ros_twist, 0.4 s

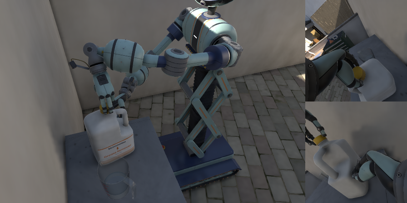R 616 250 113, -1 94 -34, 100 2 1, 0, tips 14 41 124, 22 51 125, 4 49 125, -12 51 122. L 675 343 287, 0 0 -100, 17 -98 0, 43, tips 16 -15 125, 25 -73 125, 6 -75 125, -11 -43 56. Camera 694 1029 902, -22 -71 -67, -95 31 -1

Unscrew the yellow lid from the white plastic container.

right_twist: {linear: {x: 0.000, y: 0.000, z: 0.000}, angular: {x: 0.00, y: 0.00, z: 0.00}}
right_gripper: {position: 0.000}
right_thumb: {thumb_x: 0.000, thumb_y: 0.000, thumb_z: 0.000}
right_index: {index_x: 0.000, index_y: 0.000, index_z: 0.000}
right_middle: {middle_x: 0.000, middle_y: 0.000, middle_z: 0.000}
right_ring: {ring_x: 0.000, ring_y: 0.000, ring_z: 0.000}
left_twist: {linear: {x: 0.001, y: 0.000, z: -0.003}, angular: {x: 0.01, y: 0.00, z: -0.61}}
left_gripper: {position: 0.056}
left_thumb: {thumb_x: -0.002, thumb_y: 0.021, thumb_z: 0.001}
left_index: {index_x: -0.002, index_y: -0.028, index_z: 0.000}
left_middle: {middle_x: 0.000, middle_y: -0.019, middle_z: 0.000}
left_ring: {ring_x: 0.000, ring_y: 0.005, ring_z: 0.010}
